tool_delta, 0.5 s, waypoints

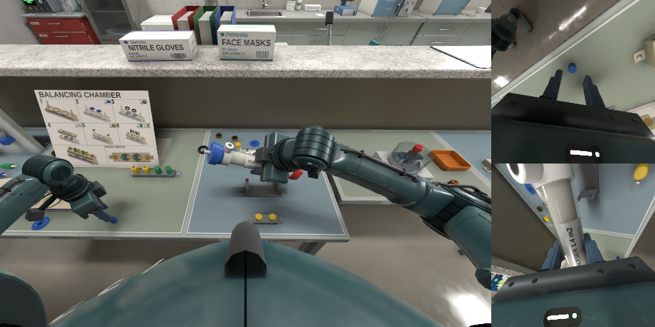R 30 370 334, -41 75 52, -13 52 -85, 39. L -437 515 260, 0 100 2, -68 -1 73, 40. Base. Head 0 48. Camera 573, 0 74 67, 100 0 0

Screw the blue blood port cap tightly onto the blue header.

R500500499500500500490 L501498542500500500500 B500500500 E499500
